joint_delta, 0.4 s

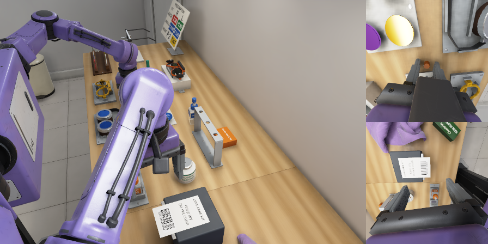R joints 91 74 113 127 52 139 85, 378 -272 187, 0 0 -100, -99 -12 0, 94. L joints 107 73 64 120 -62 -94 -37, 430 301 15, 0 0 -100, -94 35 0, 35. Torso joints 653. Base. Camera 308 -641 626, 27 74 -61, 94 -35 -1

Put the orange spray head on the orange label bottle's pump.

L500502500502499500500465 B500500500
